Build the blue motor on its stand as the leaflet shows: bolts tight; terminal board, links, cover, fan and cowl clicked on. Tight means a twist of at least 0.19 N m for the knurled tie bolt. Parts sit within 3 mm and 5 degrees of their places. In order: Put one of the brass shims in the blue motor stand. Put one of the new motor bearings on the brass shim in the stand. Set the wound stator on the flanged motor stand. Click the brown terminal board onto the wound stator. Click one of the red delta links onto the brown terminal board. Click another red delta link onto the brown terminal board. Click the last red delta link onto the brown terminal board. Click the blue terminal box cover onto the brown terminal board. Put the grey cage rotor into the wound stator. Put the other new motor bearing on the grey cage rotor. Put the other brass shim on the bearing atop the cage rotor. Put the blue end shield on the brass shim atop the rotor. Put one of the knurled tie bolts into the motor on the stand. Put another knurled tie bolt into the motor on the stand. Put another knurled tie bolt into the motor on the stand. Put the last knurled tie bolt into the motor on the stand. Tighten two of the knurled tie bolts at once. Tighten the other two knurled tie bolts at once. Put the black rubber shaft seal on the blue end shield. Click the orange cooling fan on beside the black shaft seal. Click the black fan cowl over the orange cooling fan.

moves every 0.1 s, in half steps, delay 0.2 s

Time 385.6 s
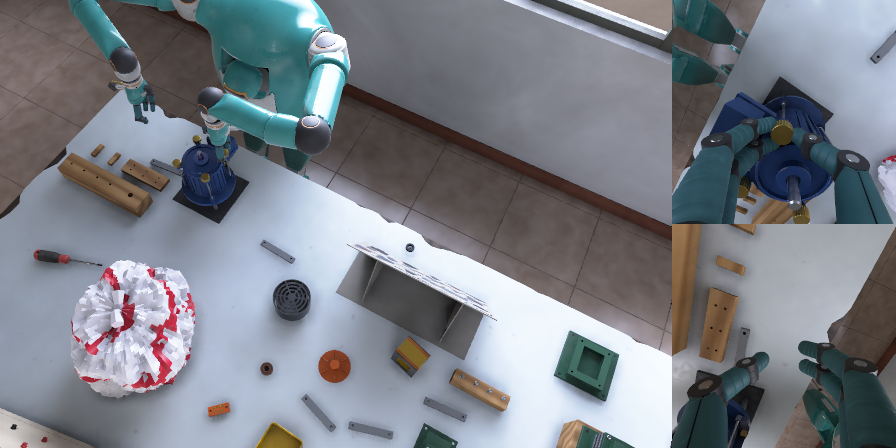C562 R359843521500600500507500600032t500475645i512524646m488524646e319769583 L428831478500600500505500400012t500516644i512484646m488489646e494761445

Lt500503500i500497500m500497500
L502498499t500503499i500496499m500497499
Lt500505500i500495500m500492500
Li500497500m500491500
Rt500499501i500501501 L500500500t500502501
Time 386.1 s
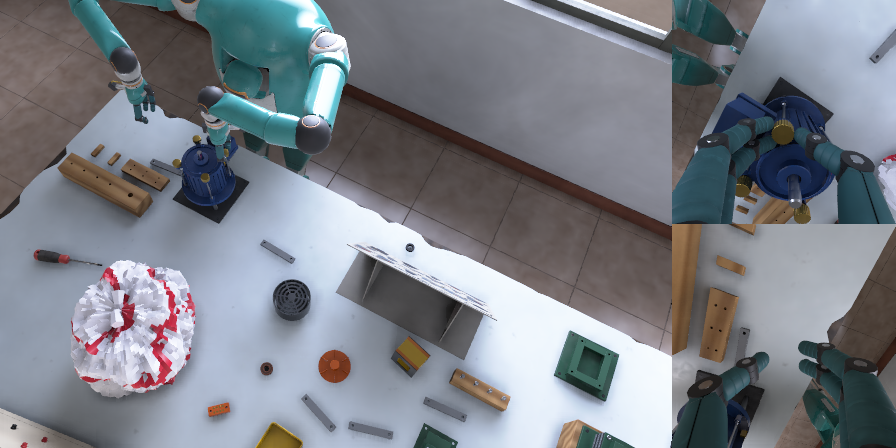C562 R359843522500600500507500600032t500475645i512524646m488524646e319769583 L428830478500600500505500400021t500520644i512480646m488484646e495761445

Rt500493503i500508503m500507502 Lt500501501m500497500
Rt500478505i500523504m500523504
Rt500465503i500535502m500540502 Lm500501500
Rt500460499i500542498m500541499
Rm500531496
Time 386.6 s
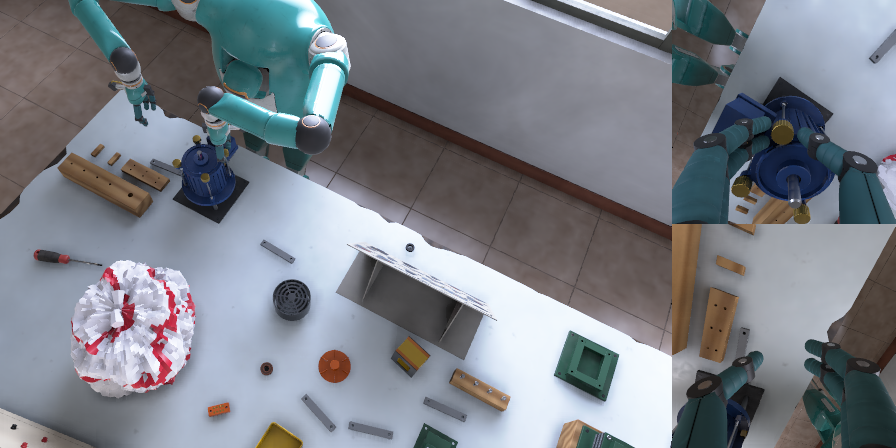C562 R359843522500600500507500600056t500463649i512536650m488536650e319769583 L428830478500600500505500400029t500524646i512478647m488477646e495761445

Rt500481495i500518496
Rt500491497i500507498
hold
Rt500499500
L500498500t500501500i500498500m500499500
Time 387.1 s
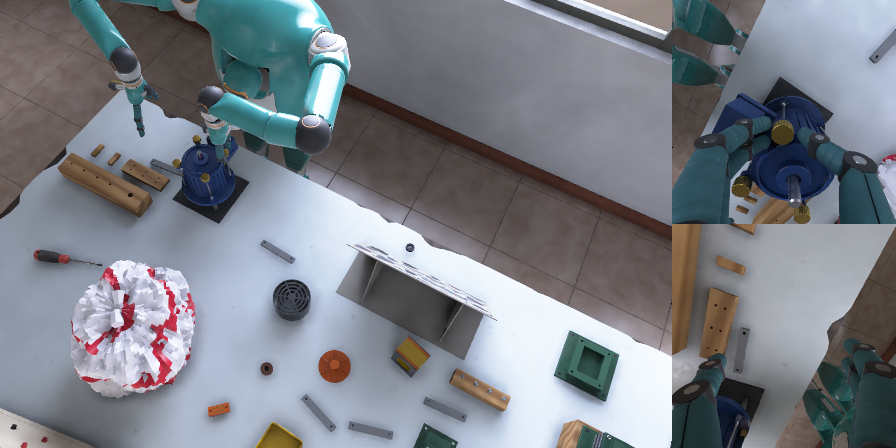C562 R359843522500600500507500600126t500426646i512573647m488573647e319769583 L428830478500600500505500400029t500524646i512478647m488477646e495761445

L500490500
L502480499
L507466496t500501500
L520458490
L543458478
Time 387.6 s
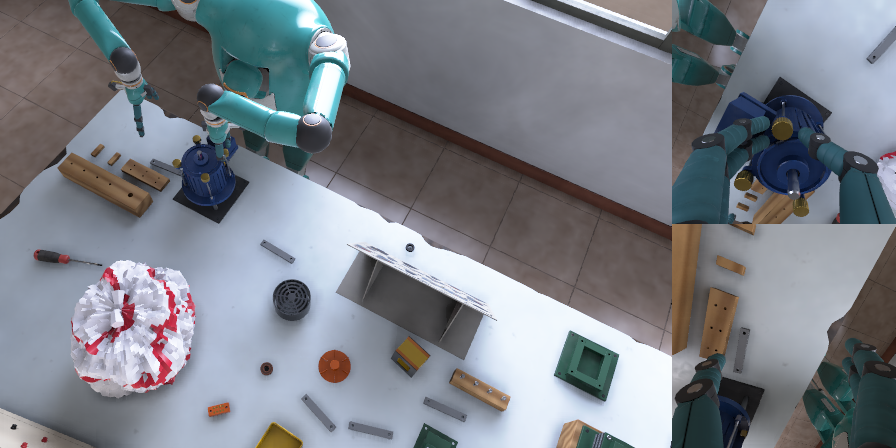C562 R359843522500600500507500600126t500425646i512574647m488574647e319769583 L428827478500600500505500400031t500524646i512476647m488476647e495760445

L557464471
L555470471
L544476477
L528484485499500498500
L516492492
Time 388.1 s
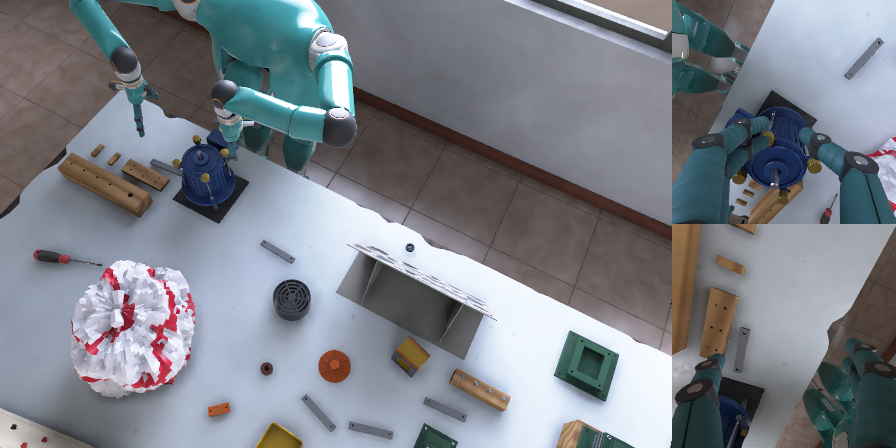C562 R359843521500600500507500600126t500425646i512574647m488574647e319769583 L440817471499600500505500400032t500525646i512476647m488476647e509755446

L507496496
hold
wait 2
Lt500504501i500496501m500496501
Lt500518504i500482504m500482504
Lt500536503i500466503m500469503
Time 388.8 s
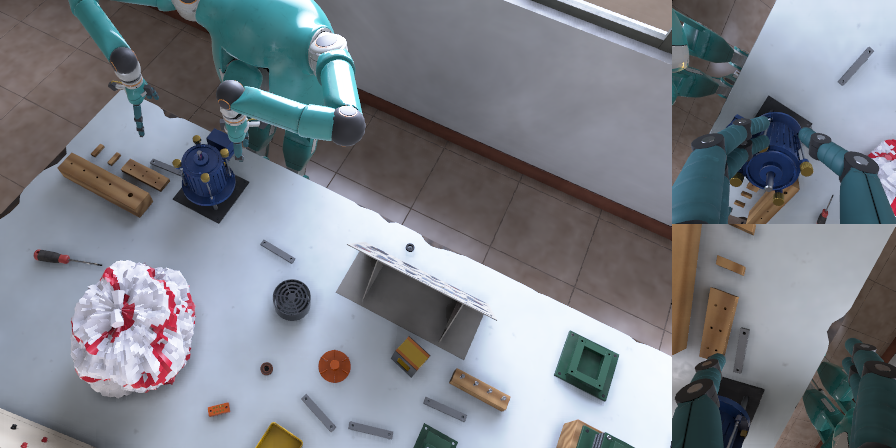C562 R359843522500600500507500600126t500425646i512574647m488574647e319769583 L444815470500600500505500400032t500525646i512476647m488476647e515754447

Lt500542500i500462500m500457500
Li500465496m500467497
Lt500520496m500477496
hold
Lt500505498
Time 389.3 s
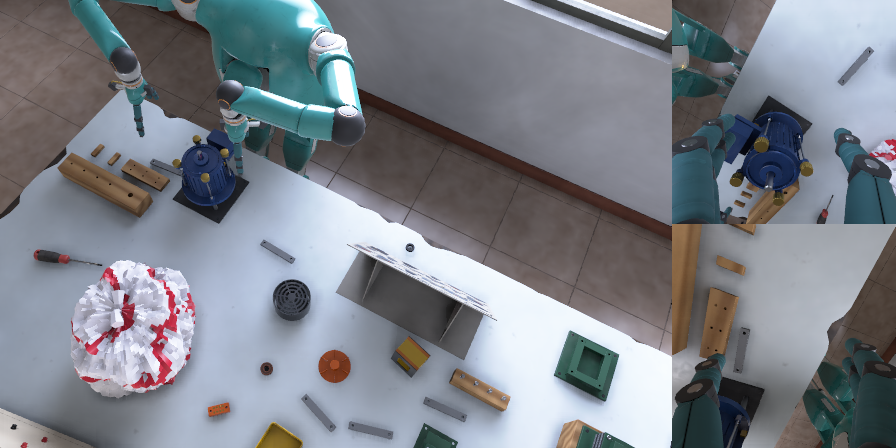C562 R359843522500600500507500600126t500425646i512574647m488574647e319769583 L443815470500600500505500400118t500569648i512433648m488433649e515754447

Rt500501500i500498500m500499500 Lt500500499i500501500m500500499
Rt500510500i500490500m500490500 L508500498t500490499i500510500m500510500
Rt500511500i500488500m500488500 L520502494500498500500t500488500i500512500m500511500
Rt500510499i500489499m500489499 L538502487500494500500t500489500i500511500m500511500
Rt500508499i500489499m500490499 L560504480500490500500t500492499i500511499m500510499
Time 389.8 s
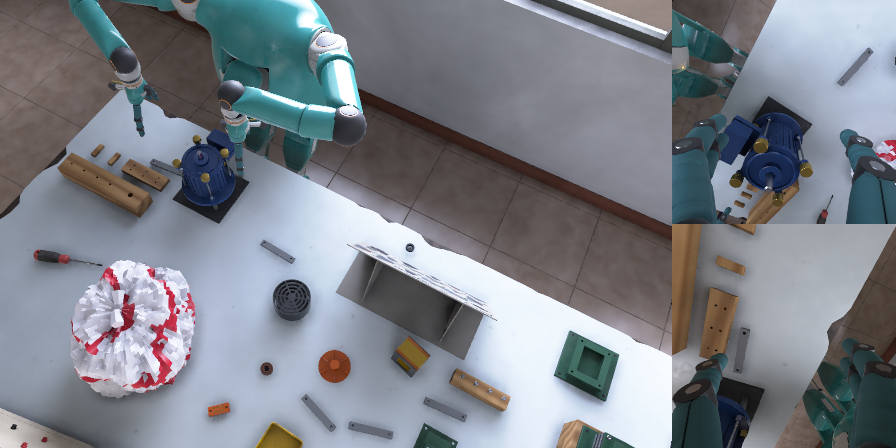C562 R359843522500600500507500600121t500431646i512568647m488568647e319769583 L445816469500600500505500400120t500569646i512433647m488432647e515754447

Rt500507500i500488500m500489500 L583506473500486500500t500494500i500511500m500511500e594496530
Rt500506500i500487500m500488500 L601506465500482500500t500494500i500511500m500511500
Rt500506500i500487499m500487500 L609506464500482500500t500494500i500512499m500512500
Rt500507500i500488495m500488496 L612508464500482500500t500493500i500512496m500511497
Rt500507500i500487489m500488491 L614508463499482498500t500492500i500512491m500511493
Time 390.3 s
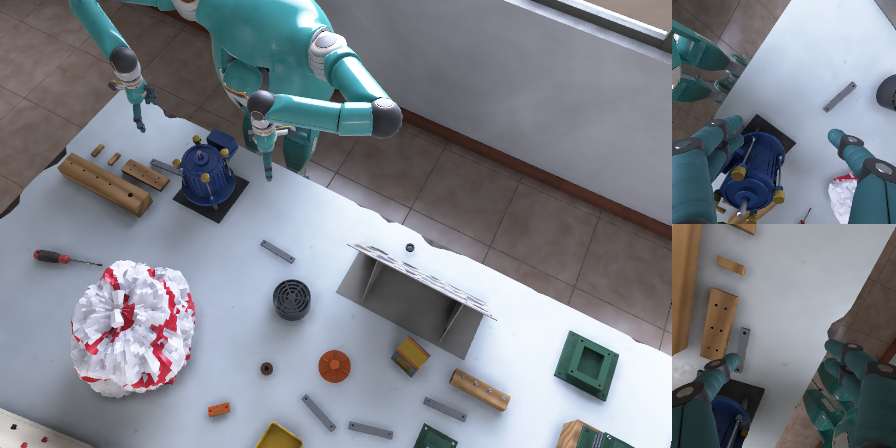C562 R359843521500600500507500600091t500443646i512550646m488551647e320769583 L466817462499600500518500402091t500557646i512449647m488448647e537754454

Rt500508500i500494494m500488487 L613508462499480498500t500492500i500514485m500512486
Rt500509497i500496493m500496493 L613506462499480498500t500491497i500511487m500512486
Rt500510494i500497495m500497494 L613506462499482498500t500491494i500509492m500511490
Rt500510490i500497495 L611508463500482500500t500491491i500503498m500504496
Rt500507492 L611508463500480500500t500489487i500502500m500503499
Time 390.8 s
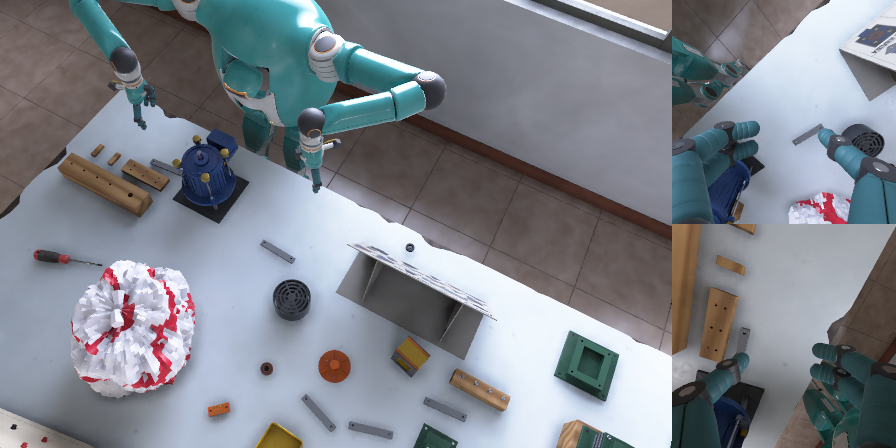C562 R359843522500600500507500600064t500454645i512536637m488535635e320769583 L497819452500600500535500406059t500545645i512470632m488468633e565754476

Rt500504493 L614506463499480498500t500489489i500501500e531498569
Rt500503495 L614506463499482498500t500492494
Rt500503499i500498499m500498499 L613506462499482498500t500495503i500507498m500507498
Rt500498503i500500499m500500499 L615506461499480498500t500505504i500501500m500501500
Rt500500499 L613508462499480498500t500501498
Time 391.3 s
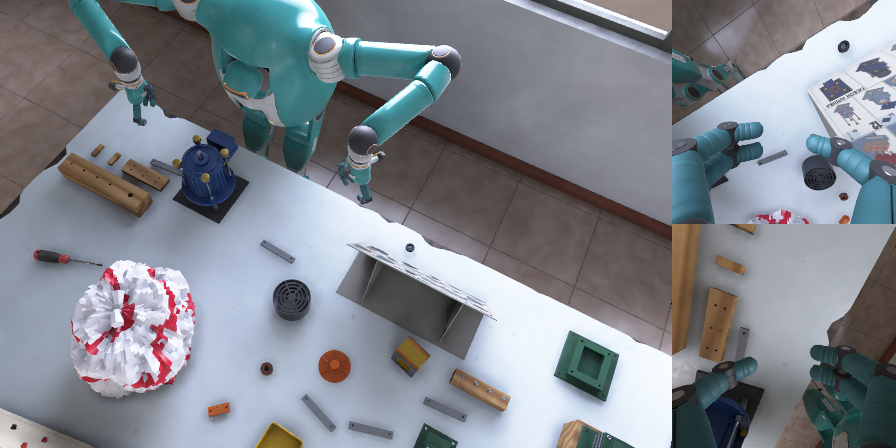C562 R359843522500600500507500600052t500465633i512534633m488534633e319769583 L528821442499600500551501414041t500530630i512472631m488472631e576752497

Ri500501500m500501500 L613508462499482498500t500500496i500497501e506502515
Rt500502496 L614512463499482498500t500497496e505506504
L612518464499480498500i500499500e499504494
L596542468499478498500t500498499e495504482
L575572475499476498500e493508470
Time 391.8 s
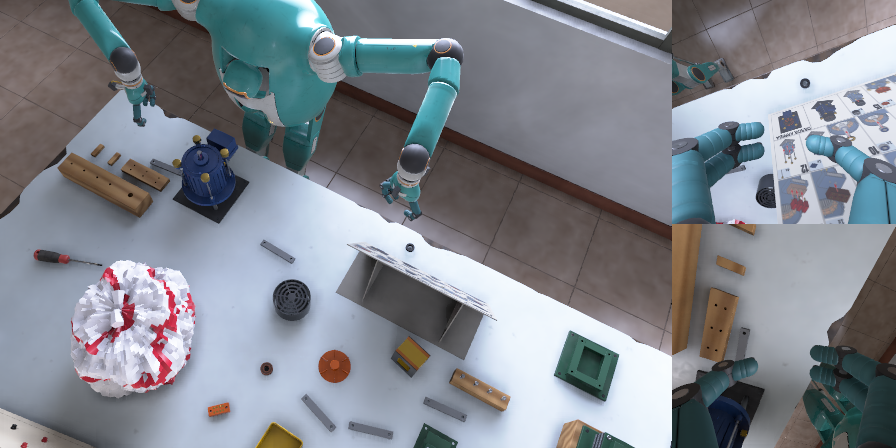C562 R359842521500600500507500600051t500465632i512533632m488533632e319769583 L559823431499600500566501425040t500530630i512473631m488473631e578751503

L545594483499476498500t500499500e492510463
L519608493500480500500e490514458
L502604499500486500500
L498588501499492498500
L500564500
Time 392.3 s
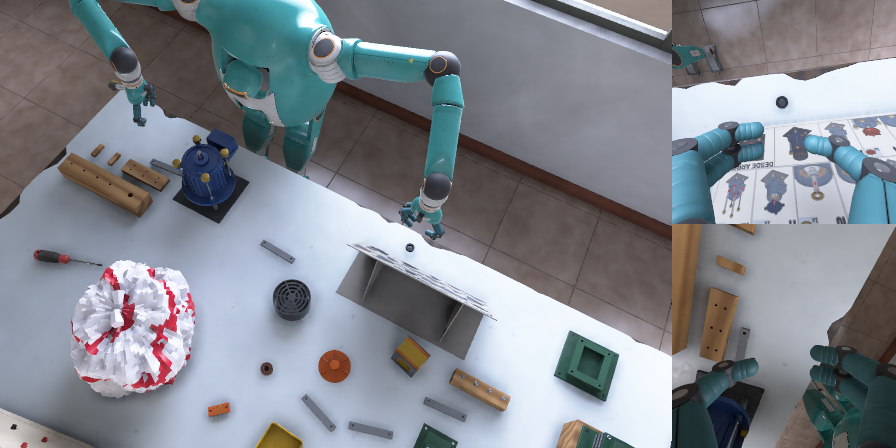C562 R359843522500600500507500600050t500466631i512533632m488533632e319769583 L574847427499600501580501439039t500529629i512473631m488473631e576754494

L500540500
L500520500
hold
hold
L497504506498498501500
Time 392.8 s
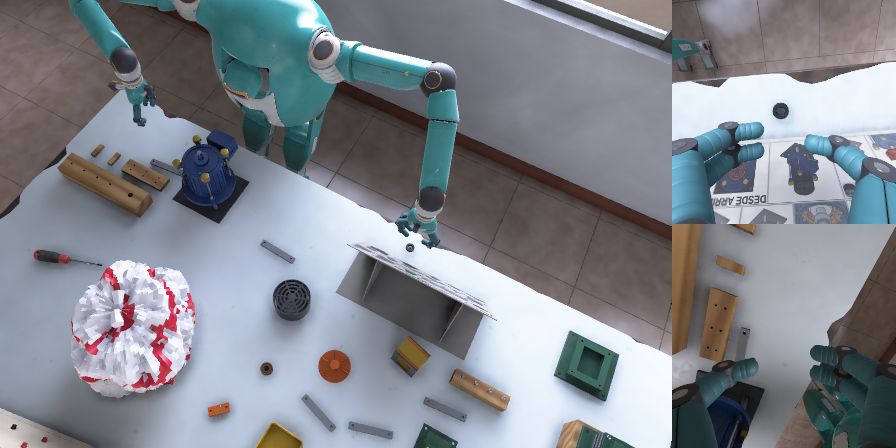C562 R359843522500600500507500600050t500466631i512533632m488533632e319769583 L574859427500600500581500441039t500529630i512473631m488473631e573757487

L494512510
L496528509
L496544505
L498552501
L500552500
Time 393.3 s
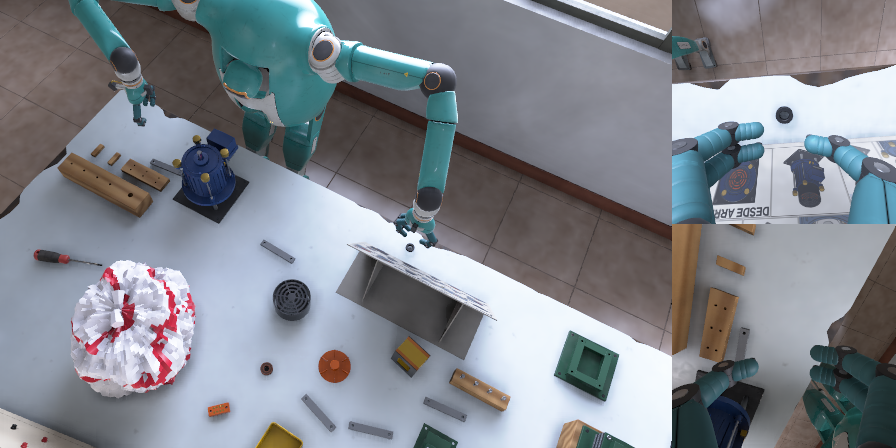C562 R359843522500600500507500600050t500466631i512533632m488533632e319769583 L573864428500600500581500442039t500529630i512473631m488473631e573757487

L500538500
L500522500
L502510499
L500504500
hold
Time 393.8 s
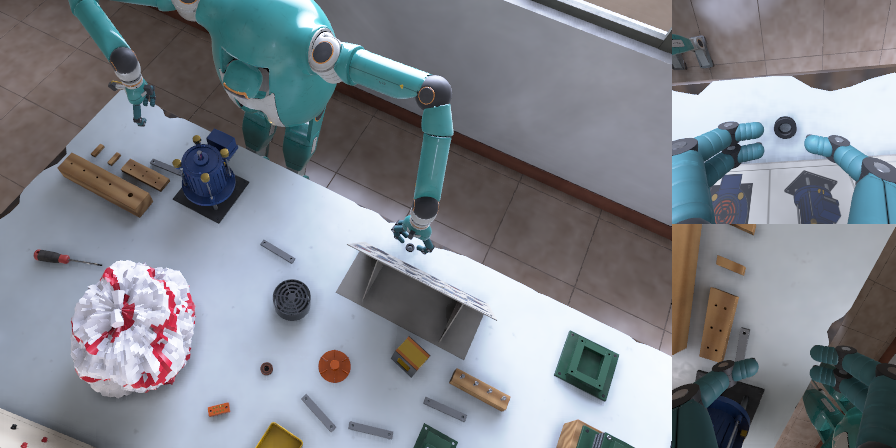C562 R359843522500600500507500600050t500466631i512533632m488533632e319769583 L573874428500600500581500442039t500529630i512473631m488473631e571761480

hold
L500510500
L499522498
L499526498
L500524500
L502514499501500497500
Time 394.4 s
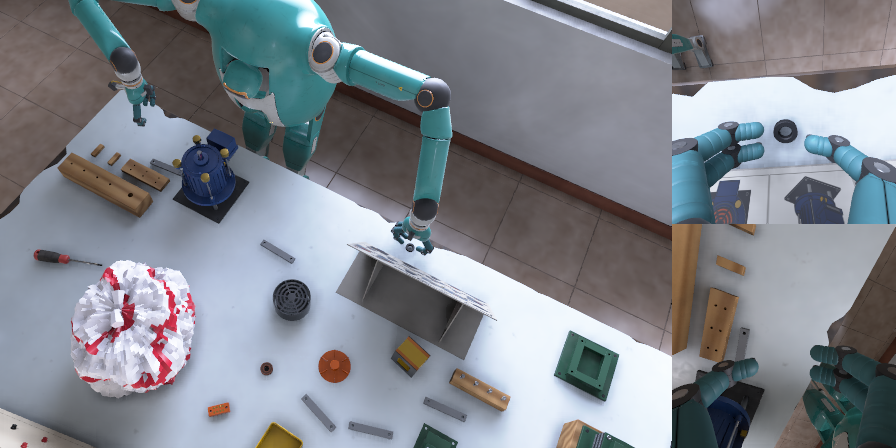C562 R359843522500600500507500600050t500466631i512533632m488533632e319769583 L573876428500600500581500442039t500529630i512473631m488473631e570762479

hold
L498500501500500500500
Lt500496500i500504500m500504500
L500500500t500495500i500505500m500505500
Li500505500m500505500
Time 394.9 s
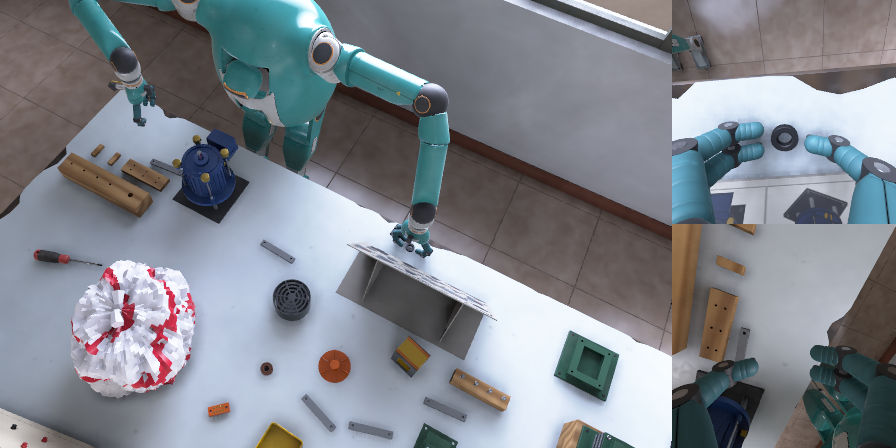C562 R359843522500600500507500600050t500466631i512533632m488533632e319769583 L573880428500600500581500442039t500529630i512473631m488473631e569764477

Lt500497500i500505500m500505500
Lt500498500i500505500m500505500
Lt500498500i500505500m500505500
Lt500497500i500505500m500505500
Lt500496500i500505500m500505500
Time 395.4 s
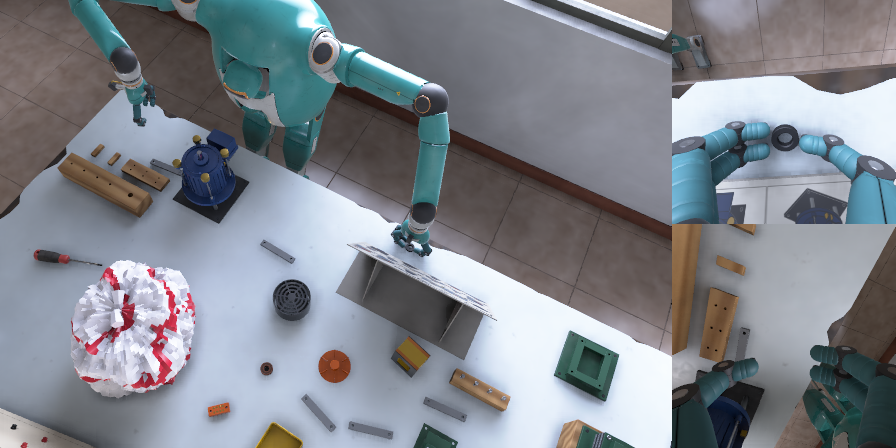C562 R359843522500600500507500600050t500466631i512533632m488533632e319769583 L573880428500600500581500442027t500523630i512479631m488480631e569764477

Lt500496500i500505500m500505500
Lt500500499i500501500m500501500
Lt500499498i500502498m500502498
Lt500497498i500503498m500503498
hold
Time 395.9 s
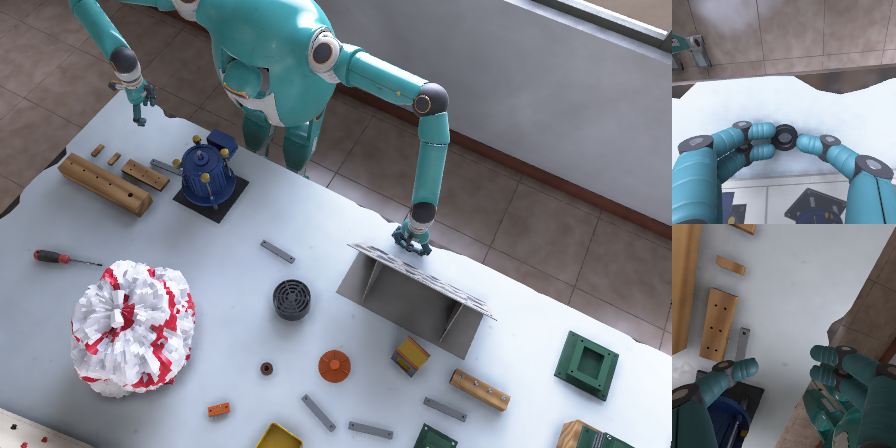C562 R359843522500600500507500600050t500466631i512533632m488533632e319769583 L572879428500600500581500442020t500521630i512484631m488484631e569764477

Lt500495499i500503499m500503499
Li500504499m500504499
hold
hold
Rt500504498i500495498m500495498 L500490500
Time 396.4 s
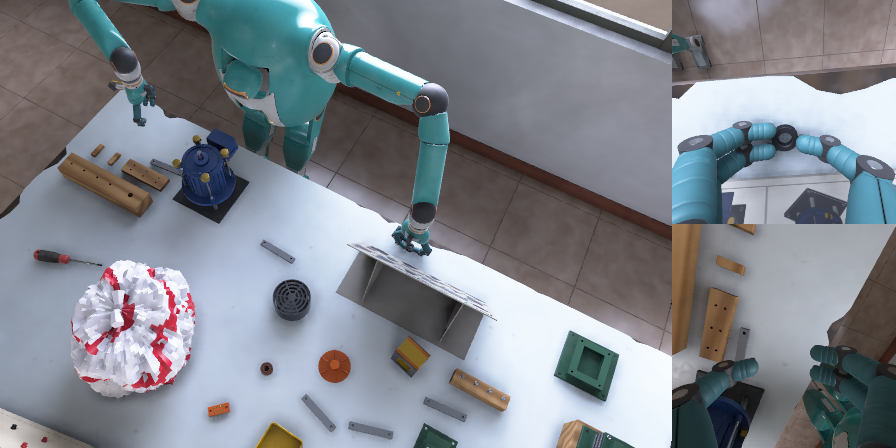C562 R359843522500600500507500600050t500466631i512533632m488533632e319769583 L573880428500600500581500442019t500520629i512484631m488484631e569764477

L500476500500504500500
L500456500500512500500
Rt500502500i500497500m500497500 L500436500500522500500
Rt500502500i500499500m500500501 L500414500500534500500
Ri500499500m500499500 L500396500500542500500
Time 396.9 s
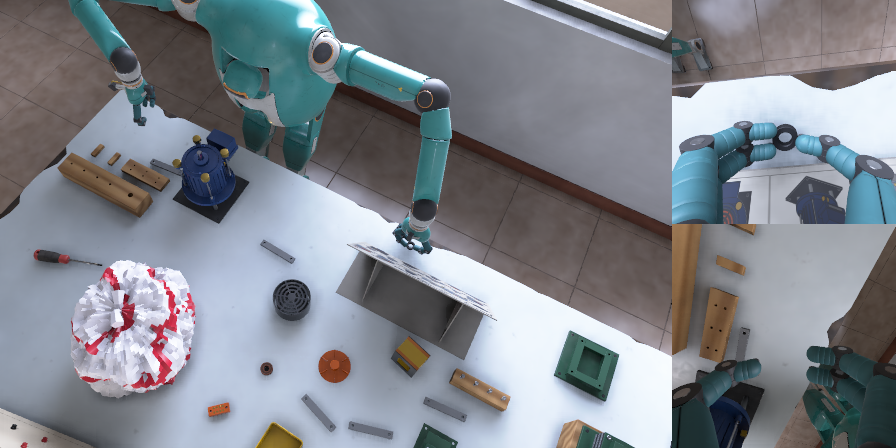C562 R359843521500600500507500600043t500469629i512529631m488529630e319769583 L573874428500600500579500438018t500520630i512485631m488485631e570762480

L498386501500546500500e522476561
L492384502500548500500
L474388507502552499500
L455398512502554499500
L424420519500554500500
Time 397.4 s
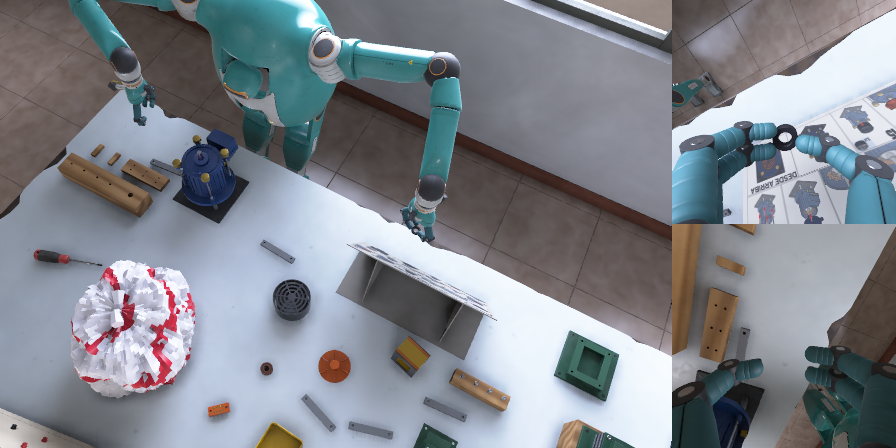C562 R359843522500600500507500600040t500471629i512528631m488528631e319769583 L572846428500600499549499413018t500520630i512485631m488485631e576754495

L403446526502552499500
L391466529503548501500e503504501
L387476529501548502500e500508491
L385482530501548502500e493502479
L384488533502546499500e489504465
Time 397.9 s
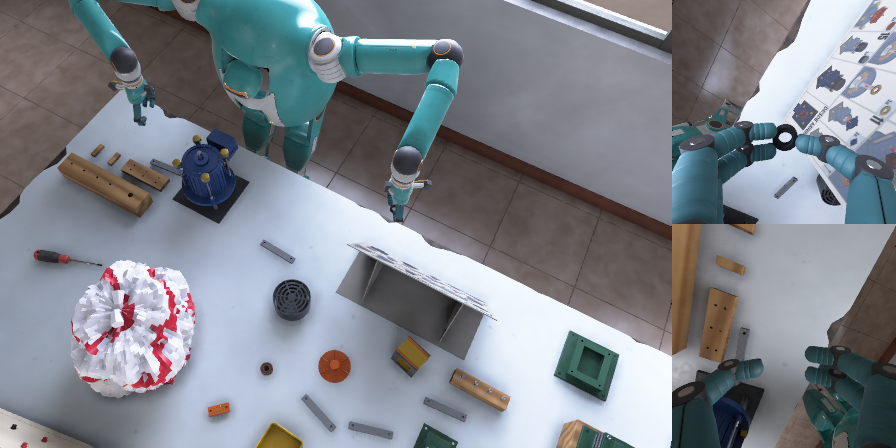C562 R359843522500600500507500600040t500471629i512528631m488528630e319769583 L551826434501600500502500400018t500520630i512485631m488485631e578752502

L386488532502546499500
L385490530501546502500
L386492532501546502500
L384492533503546501500
L383490531503546501500
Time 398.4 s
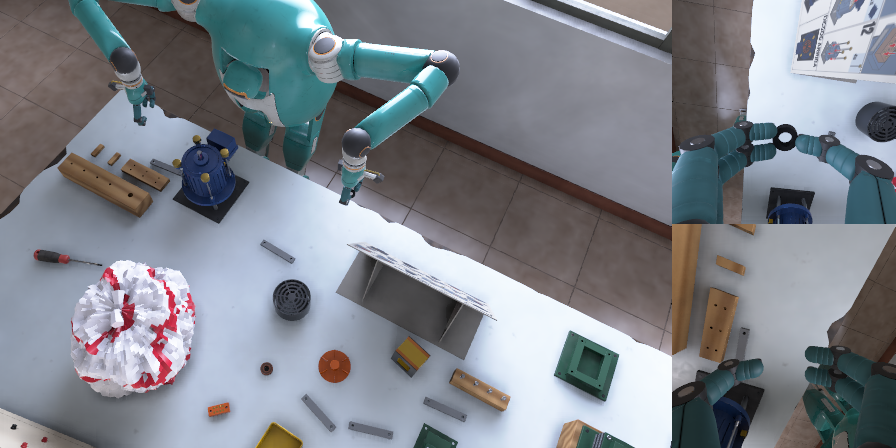C562 R359843522500600500507500600040t500471629i512528631m488528630e319769583 L519822443501600499458500409018t500520630i512485631m488485631e574753492

L385490530501548502500
L388492531501548502500e428498418
L386490532500546500500
L385488530500546500500
L386494532503546501500
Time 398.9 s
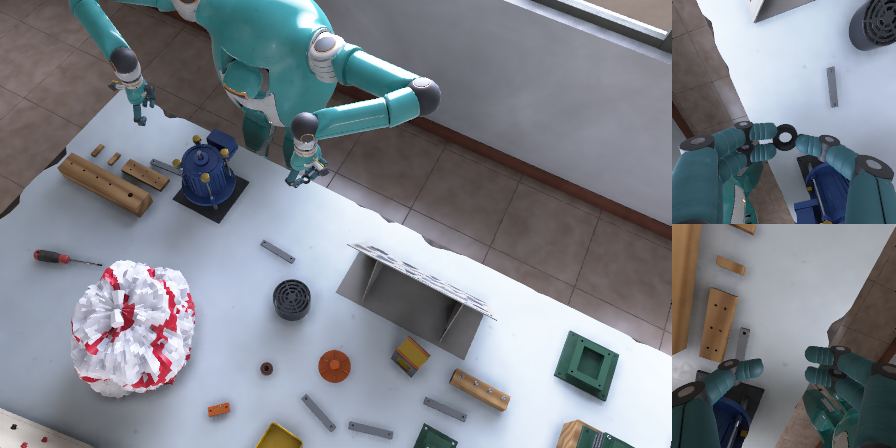C562 R359843522500600500507500600040t500471629i512528631m488528630e319769583 L488820452501600500423501437018t500520630i512485631m488485631e559754469

L386490532501546502500e389498438
L386490532501546502500e381494449
L386490532500546500500
L385488530500546500500
L387490529501548502500
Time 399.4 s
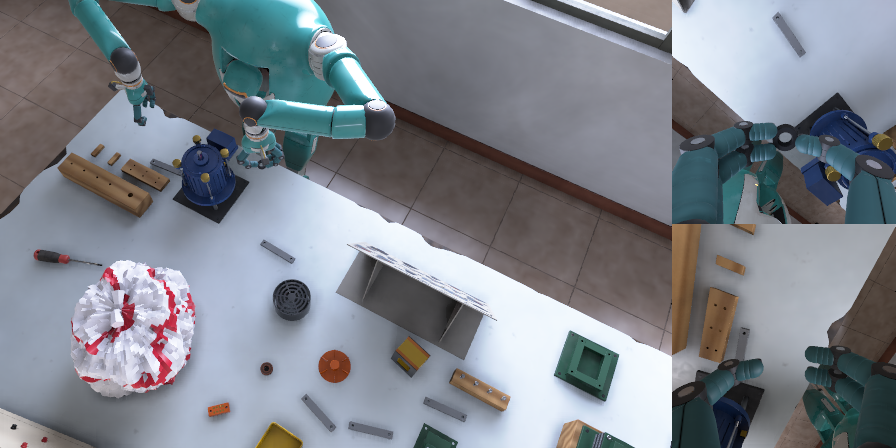C562 R359843522500600500507500600040t500471629i512528631m488528630e319769583 L456817460502600500403502476018t500520630i512485631m488485631e529754450

L388492531501548502500
L388494531499546503500e383500504
L391498529499546503500
L417514523501542502500
L445532515501536502500
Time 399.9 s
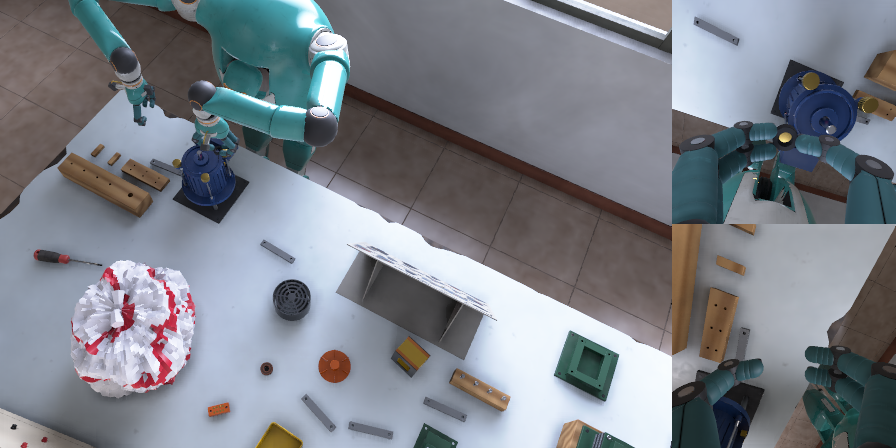C562 R359843521500600500507500600040t500471629i512528631m488528630e319769583 L425815469502600500402502521018t500520630i512485631m488485631e495754447

L474536507499522503500
L494528501498508501500
L502514499500502500500
hold
L500500500
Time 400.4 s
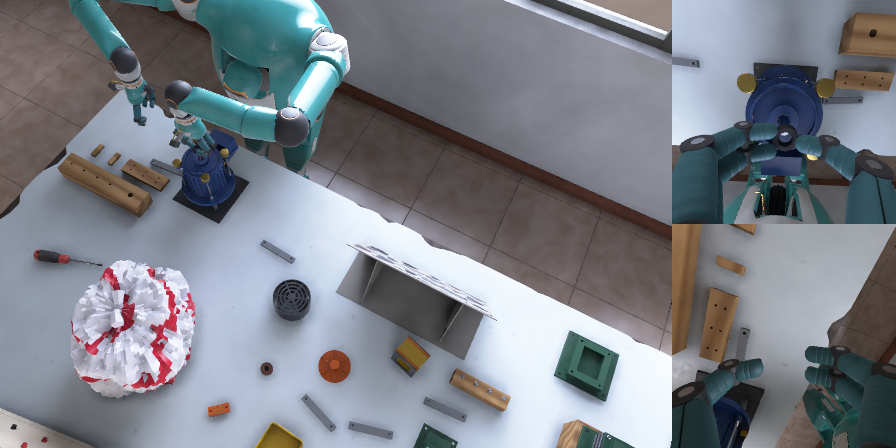C562 R359843521500600500507500600040t500471629i512528631m488528630e319769583 L411821473502600500411502546018t500520630i512485631m488485631e481759448

hold
L500502500
L503506501498500501500
L503510501496500502500
L501510502
L501510502
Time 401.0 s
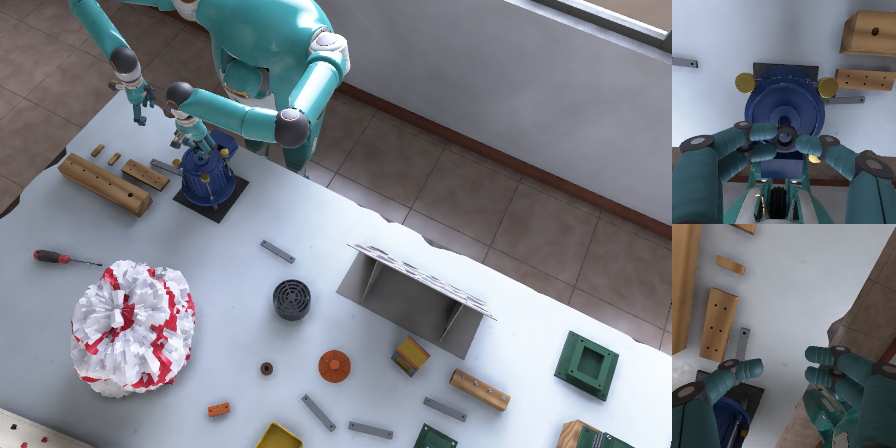C562 R359843522500600500507500600040t500471629i512528631m488528630e319769583 L412823473501600498411502547018t500520630i512485631m488485631e481760448

L501512502
L500512500
L500510500
L500514500
L500514500
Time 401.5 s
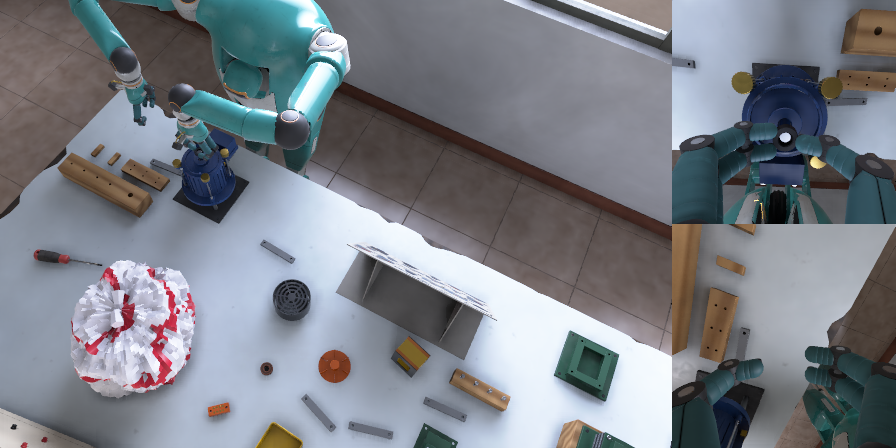C562 R359843522500600500507500600040t500471629i512528631m488528630e319769583 L412825473501600498411501546018t500520630i512485631m488485631e481761448

L500512500
L500510500
L500510500
L500512500
L500512500
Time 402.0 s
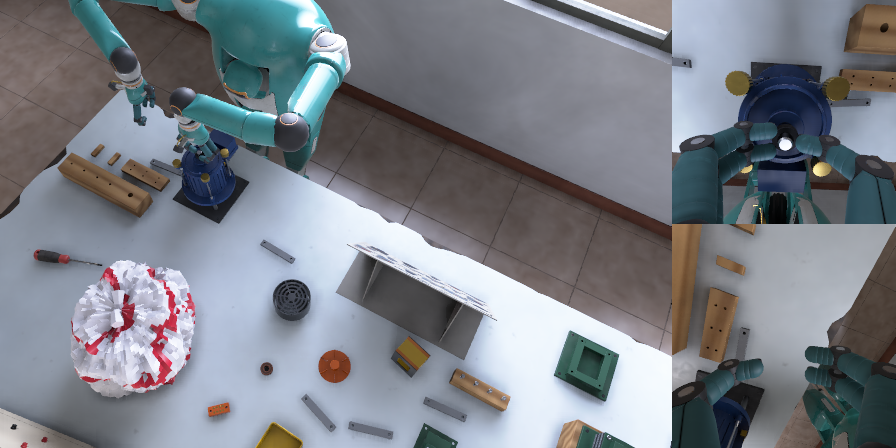C562 R359843522500600500507500600040t500471629i512528631m488528630e319769583 L412829473501600498411502546018t500520630i512485631m488485631e481763448

L500510500
L500506500
L500504500
L500504500
L500504500
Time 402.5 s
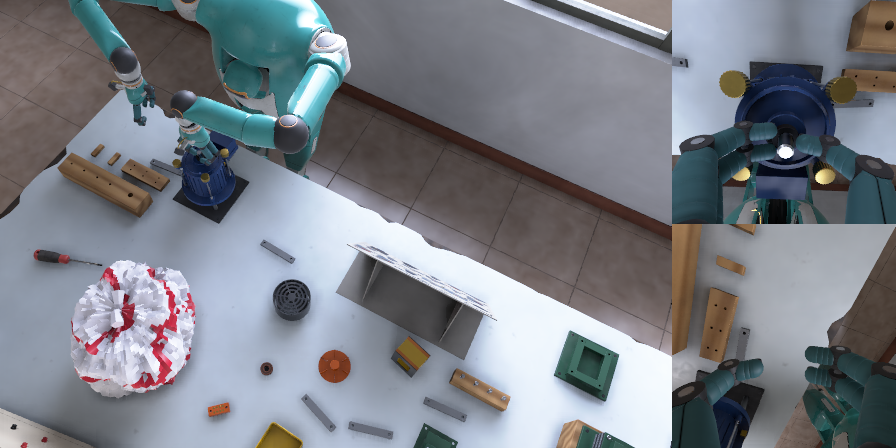C562 R359843522500600500507500600040t500471629i512528631m488528630e319769583 L412831473501600498411501546018t500520630i512485631m488485631e481764447

L500506500
L500508500
L500508500t500497499i500504497m500505497
L500500500
L500500500500500500500
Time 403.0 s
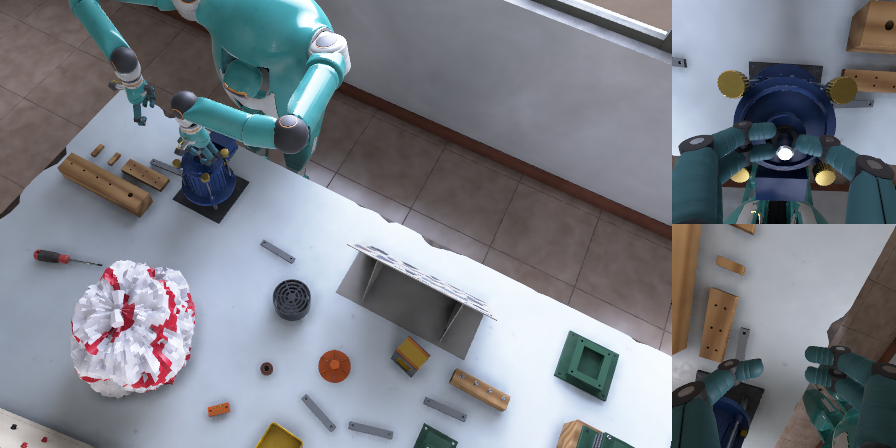C562 R359843522500600500507500600040t500471629i512528631m488528630e319769583 L412832473500600498411501546019t500520629i512484631m488484631e481765447

hold
hold
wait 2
L500500500i500503499m500503499
Lt500499500i500501500m500501500
L500498500t500501500i500499500m500499500
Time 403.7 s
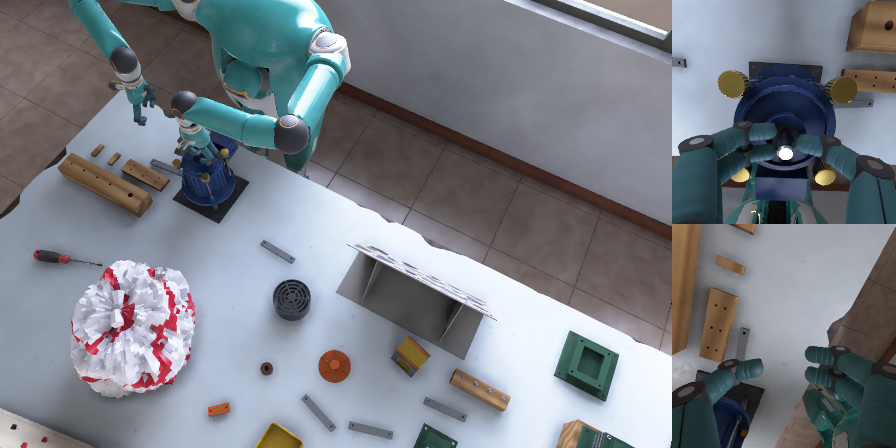C562 R359843522500600500507500600040t500471629i512528631m488528630e319769583 L412832473500600498411501546019t500521630i512485631m488485630e481765447

Lt500502500i500498500m500498500
Lt500504500i500496500m500496500
Lt500505500i500493500m500493500
Lt500503500
Lt500501500
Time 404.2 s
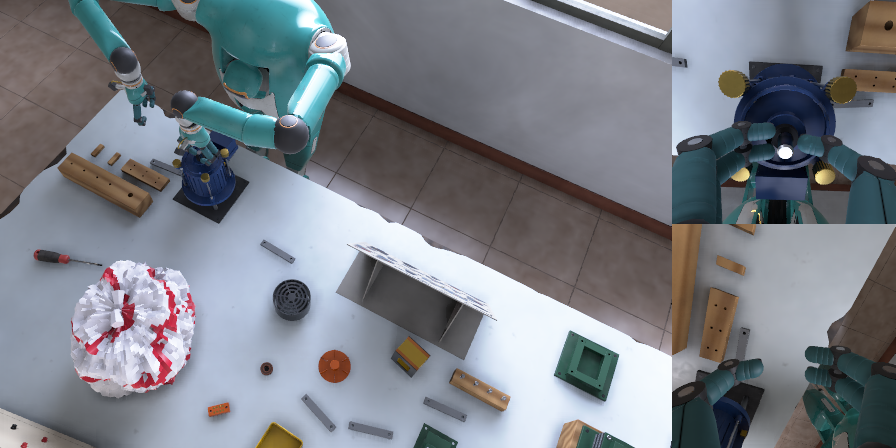C562 R359843522500600500507500600040t500471629i512528631m488528630e319769583 L412831473500600498411501546022t500523630i512483631m488483631e481765447

hold
R500498500 L500498500i500498500m500498500
R500490500 L500488500
R500478500 L499476498
R500460500 L499456498
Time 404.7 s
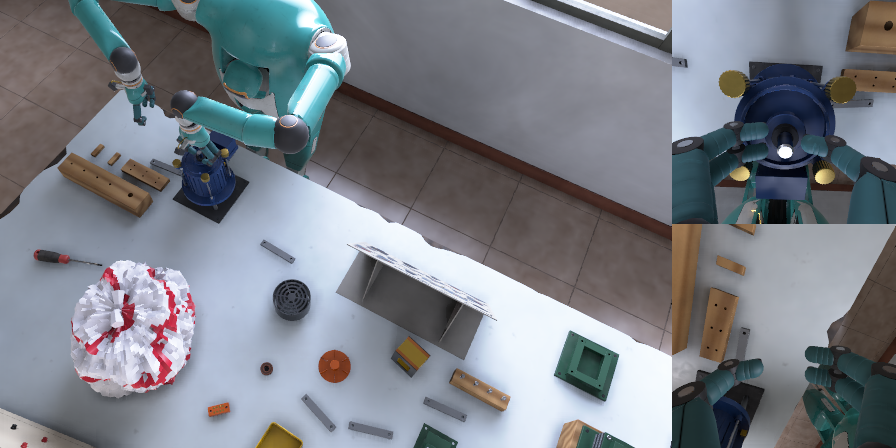C562 R359842522500600500507500600040t500471629i512528631m488528630e319769583 L412831473500600498411501546031t500525630i512477631m488477631e481764447

R500440500 L506440499t500504500i500496500m500496500
R500420500 L529432494t500510503i500487506m500487506
R498406501 L555440489t500513509i500483512m500483512
R499400498 L583462482t500513511
R501402497 L602488479
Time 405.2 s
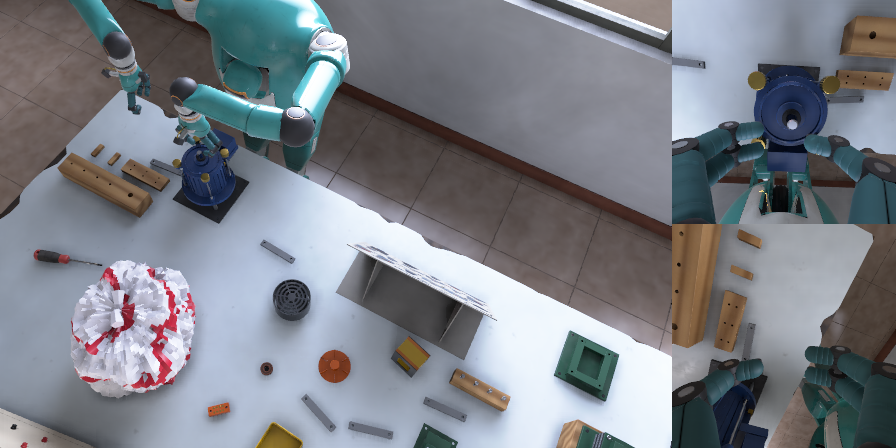C562 R359826522500600500507500600040t500471629i512528631m488528630e320763585 L416816472500600498411501546044t500531632i512469634m488469634e484758448

R501416497 L610506477
R499436498 L608516478i500500501m500500501e613502505
R500458500 L603530478e612508512
R500474500 L598546481e608518516
L592560482502500499500t500501500e601522522
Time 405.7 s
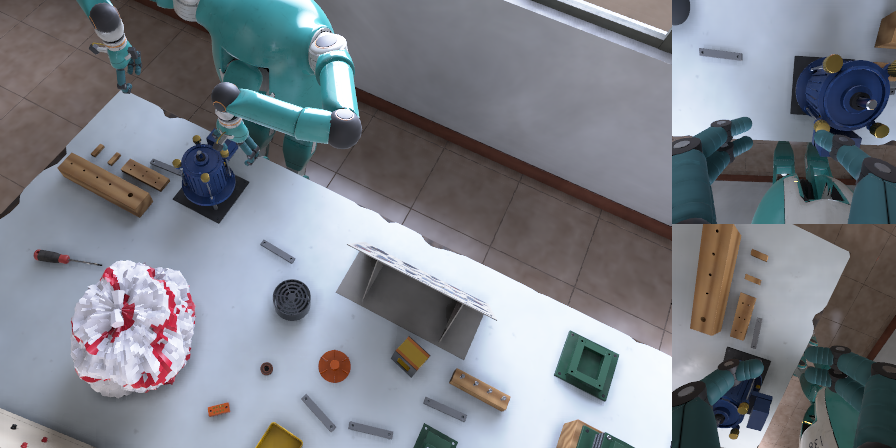C562 R359803521500600500507500600040t500471629i512528631m488528630e322756586 L444816466500600498411501546066t500542642i512458643m488458643e513756446

L586566480
R498500501 L583568482
L578568485500500500500
R500500500 L565558487
L551546489
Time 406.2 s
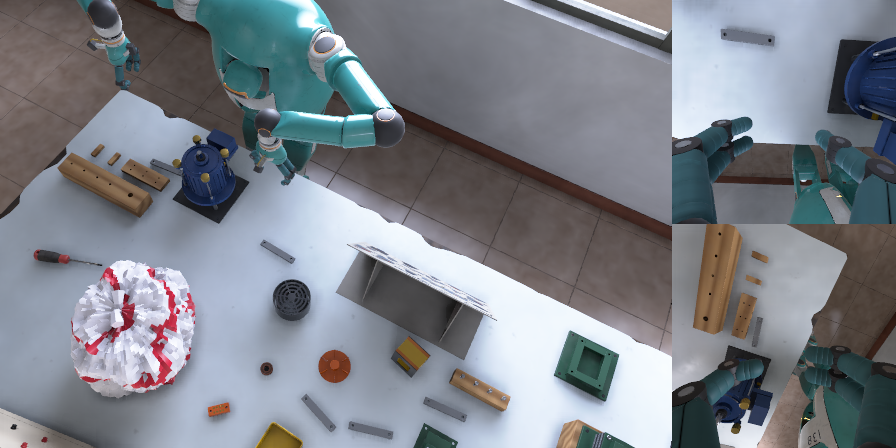C562 R359801522500600500507500600040t500471629i512528631m488528630e322755585 L468833461500600499411500546067t500543642i512459643m488459643e540762453

L534532491
L520518494
L508508498
L503502501
hold
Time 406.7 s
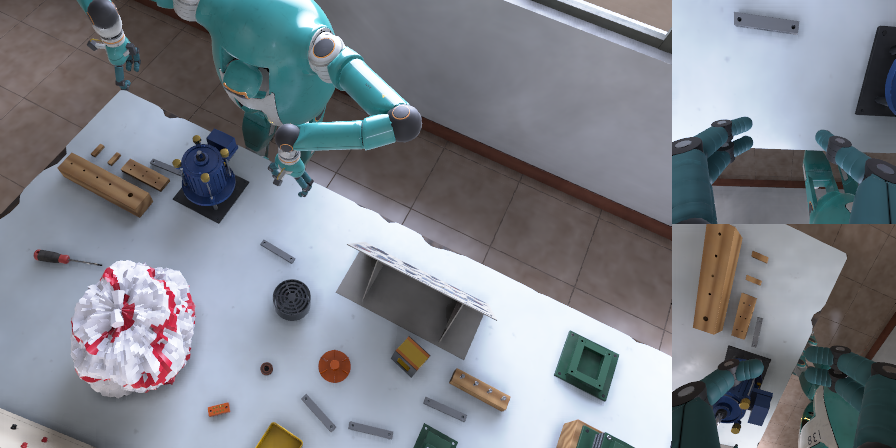C562 R359801522500600500507500600040t500471629i512528631m488528630e322755585 L479842458500600500411500547067t500543642i512459643m488459643e551764459

hold
B500501501
B500504507
B501509519
B502515532
B502521543
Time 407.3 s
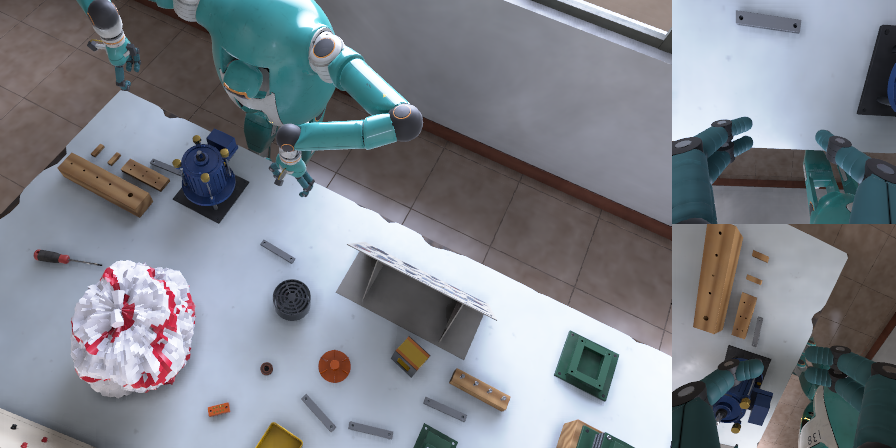C562 R360801521500600500506500600040t500471629i512528631m488528630e323755584 L480842459500600499411500546067t500543642i512459643m488459643e553764459

B501526552
B501530560
B502532567
B502534571
B502535572
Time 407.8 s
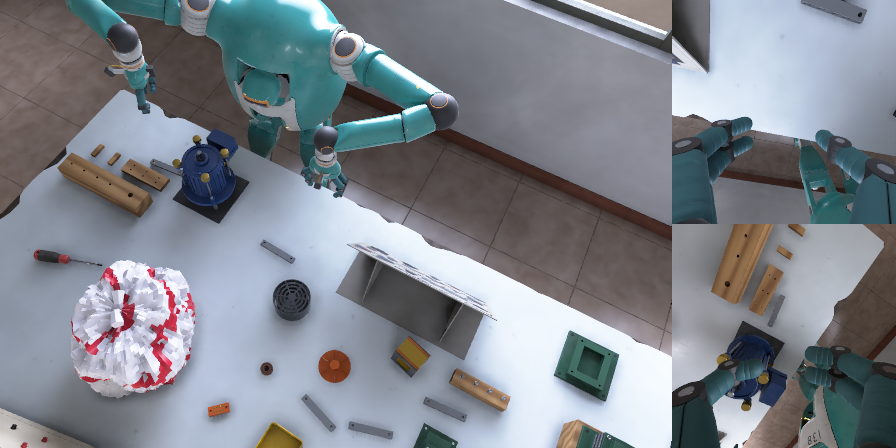C562 R379801499500600500489500599040t500471629i512528631m488528630e331755555 L508842458500600499405500530067t500543642i512459643m488459643e579764471

B501535571
B501533568
B501530563
B502527555
B502523546
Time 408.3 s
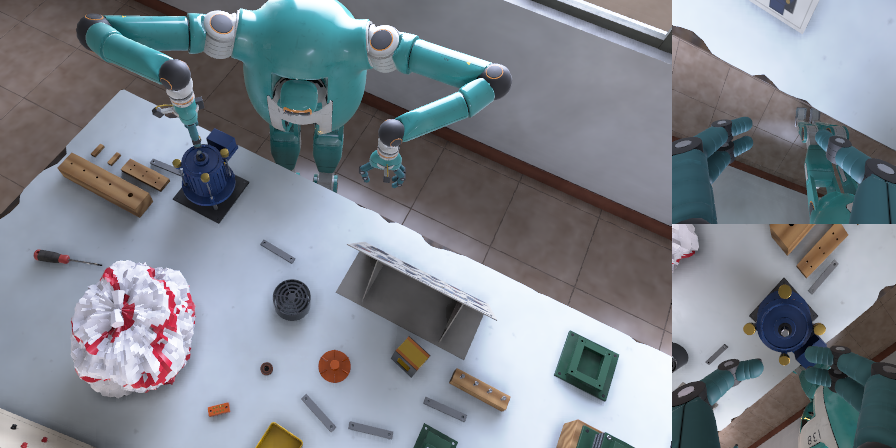C562 R416801471500600500463500593040t500471629i512528631m488528630e354755512 L551843467500600499400500503067t500543642i512459643m488459643e615764499

B501517536
B501511524
B501505511
B504503505
B513506509
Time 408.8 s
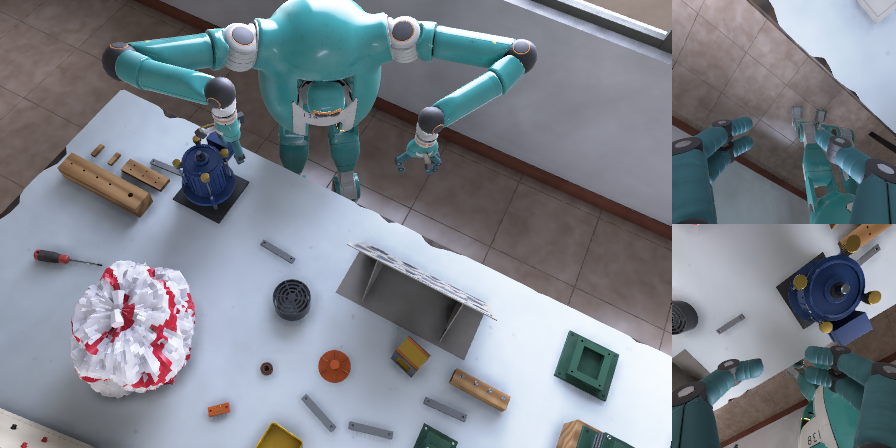C562 R441801460500600500448500586040t500471629i512528631m488528630e373755491 L575843478500600499401500487067t500543642i512459643m488459643e633764520

B524512518
B535518526
B544522533
B551526538
B554528541
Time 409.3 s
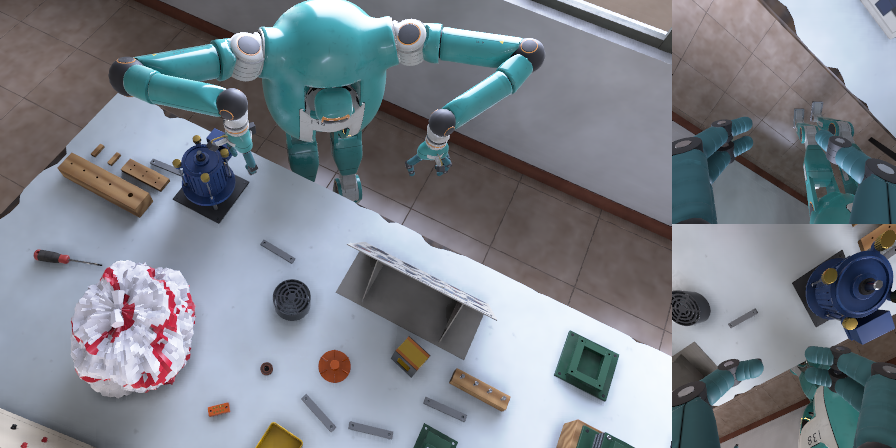C562 R451801449500600500444500583040t500471629i512528631m488528630e383755476 L584842474501600499402500482067t500543642i512459643m488459643e641764518

B555529542
B555528541
B551527538
B545524534
B537519529
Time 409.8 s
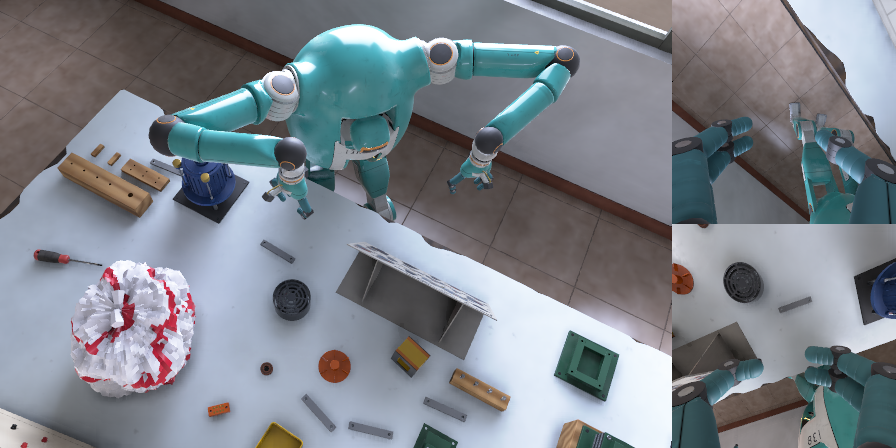C562 R487801416500600500432500573040t500471629i512528631m488528630e415755433 L615842461500600500406500467067t500543642i512459643m488459643e664764514

B528513521
B517508513
B507503505
hold
hold
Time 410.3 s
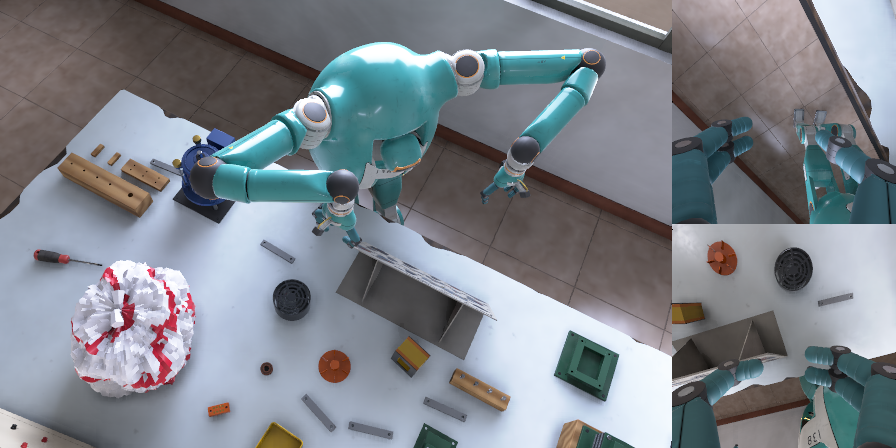C562 R513801398500600501425500566040t500471629i512528631m488528630e440755408 L636843455500600500409500458067t500543642i512459643m488459643e679764514

hold
hold
hold
hold
hold
